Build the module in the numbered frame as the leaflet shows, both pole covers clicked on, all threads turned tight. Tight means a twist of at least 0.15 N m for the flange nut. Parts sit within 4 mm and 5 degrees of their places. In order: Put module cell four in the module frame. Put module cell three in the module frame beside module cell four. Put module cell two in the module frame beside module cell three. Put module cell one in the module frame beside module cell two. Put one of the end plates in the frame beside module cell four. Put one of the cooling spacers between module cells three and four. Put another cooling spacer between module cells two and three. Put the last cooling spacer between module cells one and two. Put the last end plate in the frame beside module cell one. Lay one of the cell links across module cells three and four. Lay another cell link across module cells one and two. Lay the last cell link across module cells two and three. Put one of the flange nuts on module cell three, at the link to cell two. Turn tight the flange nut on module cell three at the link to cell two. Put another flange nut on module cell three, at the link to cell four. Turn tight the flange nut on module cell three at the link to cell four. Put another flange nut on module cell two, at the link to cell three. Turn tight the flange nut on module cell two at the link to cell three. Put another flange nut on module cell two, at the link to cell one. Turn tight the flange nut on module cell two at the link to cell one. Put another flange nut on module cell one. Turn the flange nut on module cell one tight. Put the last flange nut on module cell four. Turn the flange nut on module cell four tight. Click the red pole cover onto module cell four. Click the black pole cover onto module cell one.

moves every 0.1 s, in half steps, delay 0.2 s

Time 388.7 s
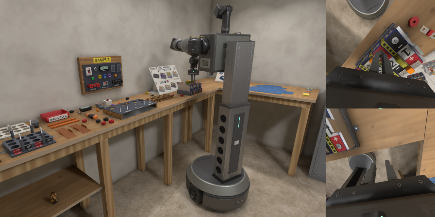C518 R629579780500600500565500576027e684485773 L575592744500600500401500517009e529501712

L498500499500608500500
L498500499500624500500
L500500500500626500500e514468501
L501500498500626500500
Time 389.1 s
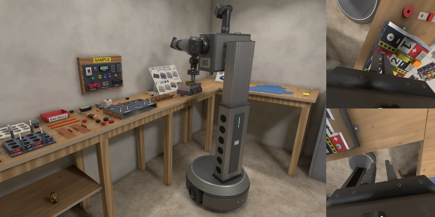C518 R629579780500600500565500576027e684485773 L575592744500600500428500569009e530496712

L501500498500626500500
L501500498500626500500e523464501
L501500498499626502500
L499500497500628500500e513484501
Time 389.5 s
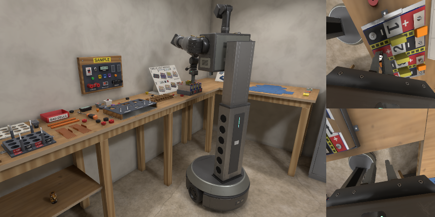C518 R629579780500600500565500576027e684485773 L575592744500600500502500600009e533490713

L499500497500628500500e502500501
L499502497498628499500e500500500
L500502496500628500500e502502501
L500502496500628500500e502500501
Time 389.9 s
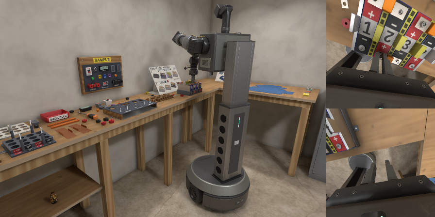C518 R629579780500600500565500576027e684485773 L575593744500600500568500573009e535487713

L500502496500626500500e496508500
L499502497497626501500e502502501
L499502497497626501500e500502500
L499502497500628500500e502502501
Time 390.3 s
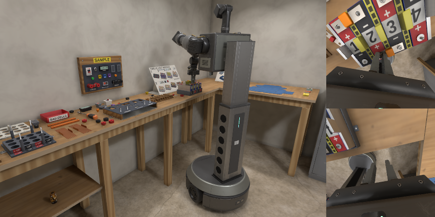C518 R629579780500600500565500576027e684485773 L575593744500600501599500488009e535488713

L499502497500628500500e500500500
L497502497500628500500e500500500
L497502497497602501500e500500500
L497502497497556501500
